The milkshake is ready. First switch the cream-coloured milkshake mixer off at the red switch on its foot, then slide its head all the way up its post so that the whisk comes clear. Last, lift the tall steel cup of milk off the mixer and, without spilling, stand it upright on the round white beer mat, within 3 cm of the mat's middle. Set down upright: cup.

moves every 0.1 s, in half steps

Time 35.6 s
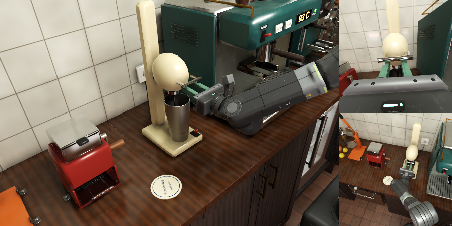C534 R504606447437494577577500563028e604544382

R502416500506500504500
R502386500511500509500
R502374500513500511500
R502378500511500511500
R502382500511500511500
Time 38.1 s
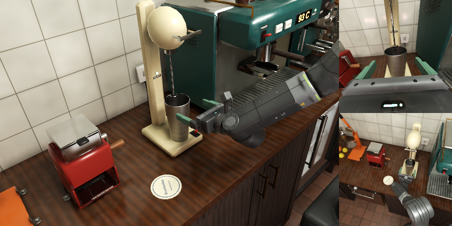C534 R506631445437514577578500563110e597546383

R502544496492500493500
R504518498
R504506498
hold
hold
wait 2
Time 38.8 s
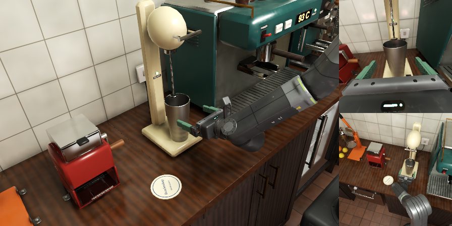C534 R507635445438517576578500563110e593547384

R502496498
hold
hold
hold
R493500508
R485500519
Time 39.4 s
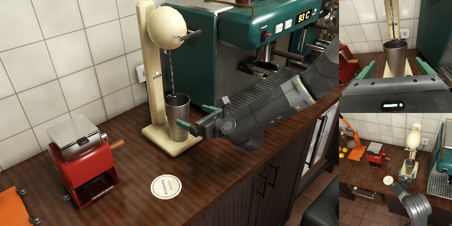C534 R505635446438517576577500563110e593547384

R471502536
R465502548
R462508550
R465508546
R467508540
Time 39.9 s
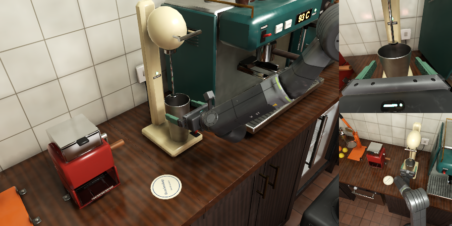C534 R496637458438517576578500563110e585551389

R472506534
R480504525
R489500515
hold
R500498500
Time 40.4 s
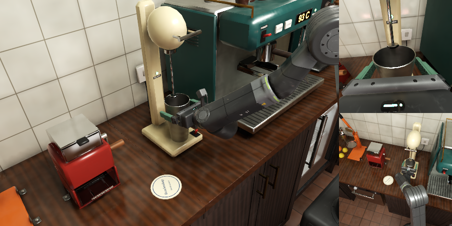C534 R492638463438517576578500563110e581554393

R502500498500500500462
hold
hold
hold
hold
hold
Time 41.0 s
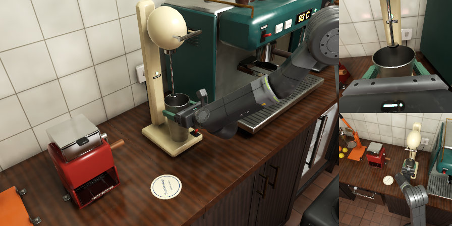C534 R492638463438517576578500563085e581554393

hold
hold
hold
R500492498
R500488498
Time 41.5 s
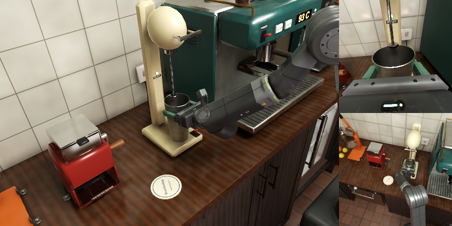C534 R492638463438517576578500563085e581554393

R502486500
R504492500500500500500
hold
R502494498
hold
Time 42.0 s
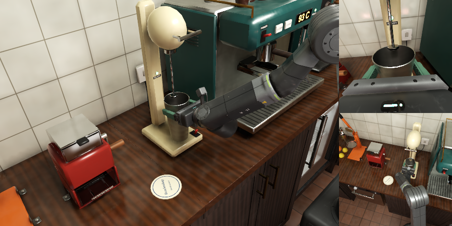C534 R492637463438518576578500563085e582553392

R502496496
R499498488
R496496474
R489496451
R485496431
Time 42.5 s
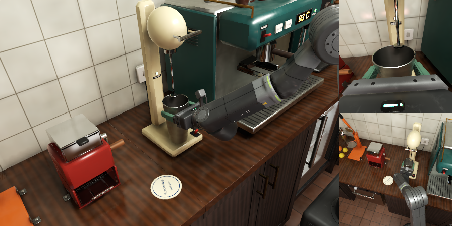C534 R490637458438518576578500563085e582553390

R483498421
R482496417
R480496414
R480496414
R482498417
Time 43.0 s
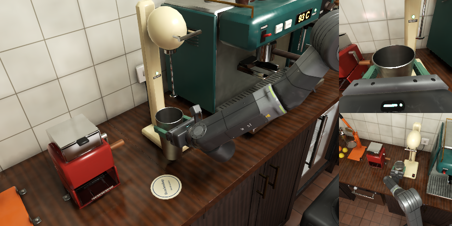C534 R485637436438518576578500563085e580553381

R482498417
R482498417
R482498419
R483502427
R486508439
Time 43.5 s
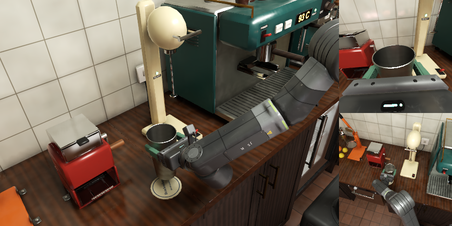C534 R479637414438518577578500563085e577555372

R493518461
R499526482
R502528494
R504524498
R504514500
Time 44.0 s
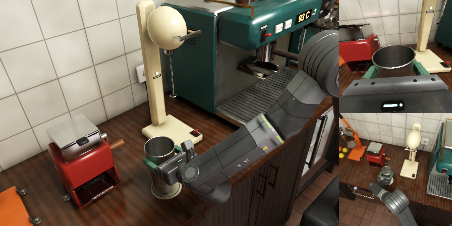C534 R477644409438518576578500563085e571558369

R504506500
hold
hold
R502500498500500500525
hold
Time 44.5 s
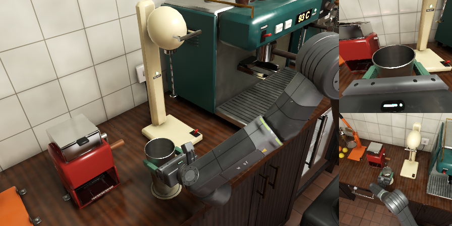C534 R477645409438518576578500563085e570559369

hold
hold
hold
hold
hold
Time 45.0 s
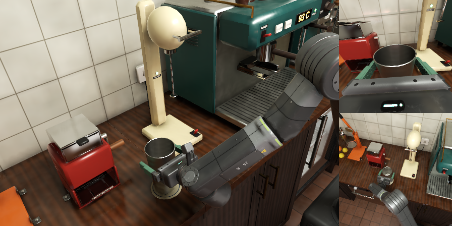C534 R477645409438518576578500563110e570559369

R508496495
R517494485
R528490470
R537488456
R548484447
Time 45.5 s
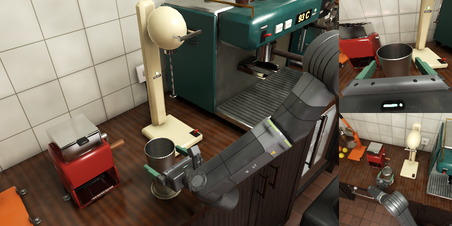C534 R482644403438518576577500563110e574557366

R552482441
R556480438
R556480438
R544482451
R528488470
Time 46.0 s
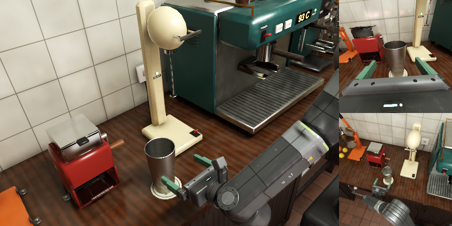C534 R495640387438518576577500563110e584552361

R513494487
hold
hold
hold
hold
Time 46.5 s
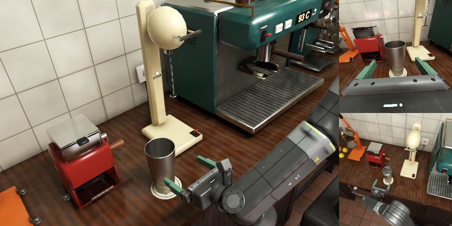C534 R496639386438518576578500563110e585552360

R502500502
hold
hold
hold
hold
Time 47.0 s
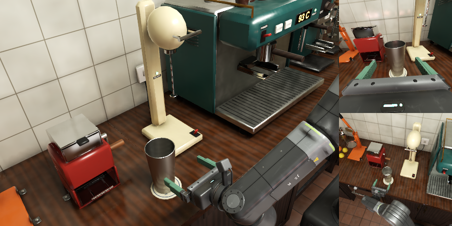C534 R496639386438518576578500563110e585552360

done
